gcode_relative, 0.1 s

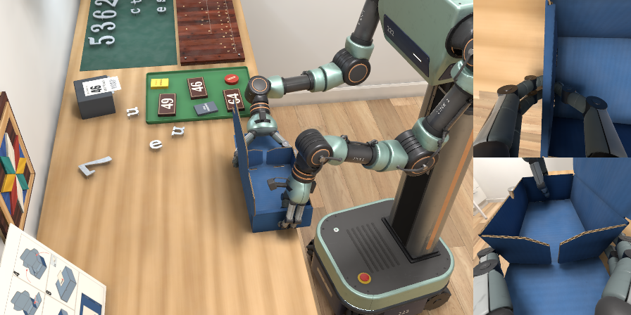R 508 5 853, 18 89 -41, 98 -20 0, 126, tips 0 -86 139, 12 91 136, -12 88 138. L 538 224 853, 27 6 -96, -16 -98 -10, 4, tips 0 9 142, 12 -12 145, -12 -11 145. Base. Camera 937 1055 1957, -22 -69 -69, -95 31 0

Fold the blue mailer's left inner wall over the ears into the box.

T2 G91 G1 X0.0 Y0.1 Z1.1 A0.0 B0.0 C0.0 S0.0
T2 M100 (thumb) 0.0 5.1 1.0
T2 M100 (index) 0.0 -5.0 1.0
T2 M100 (middle) 0.0 -5.0 1.0
